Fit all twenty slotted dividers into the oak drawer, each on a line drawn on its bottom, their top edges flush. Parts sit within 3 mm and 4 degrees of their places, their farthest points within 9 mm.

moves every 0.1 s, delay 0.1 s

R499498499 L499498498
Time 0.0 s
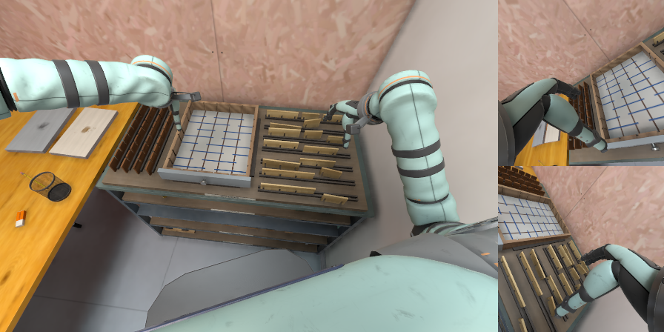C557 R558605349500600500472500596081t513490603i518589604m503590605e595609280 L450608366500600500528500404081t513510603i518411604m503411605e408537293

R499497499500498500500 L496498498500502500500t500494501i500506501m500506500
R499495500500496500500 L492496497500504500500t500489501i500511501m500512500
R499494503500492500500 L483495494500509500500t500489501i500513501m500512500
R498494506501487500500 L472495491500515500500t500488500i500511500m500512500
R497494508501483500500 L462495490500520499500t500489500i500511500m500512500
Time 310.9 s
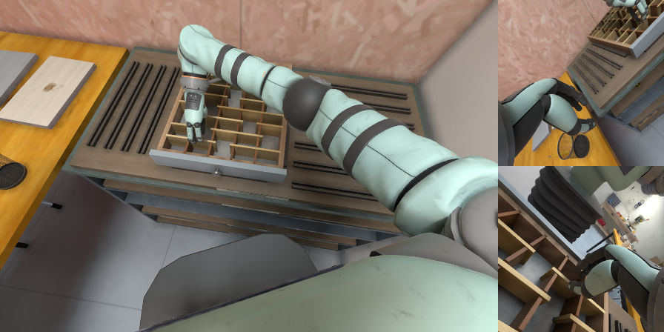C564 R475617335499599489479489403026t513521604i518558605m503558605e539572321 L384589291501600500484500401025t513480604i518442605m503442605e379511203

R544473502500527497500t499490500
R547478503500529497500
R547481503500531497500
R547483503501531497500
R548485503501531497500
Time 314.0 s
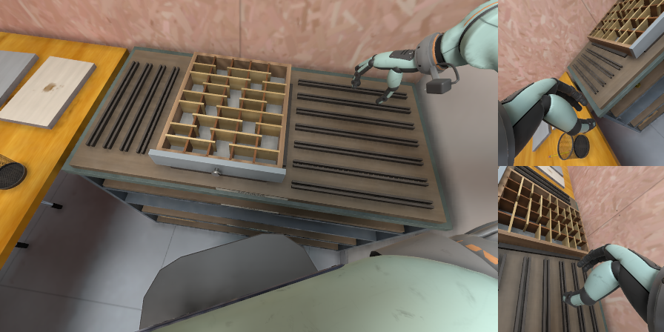C564 R571588345500600500434500575051t512508604i518570605m503571605e632543270 L384589291500600500484500401025t513480604i518442605m503442605e378511203

done
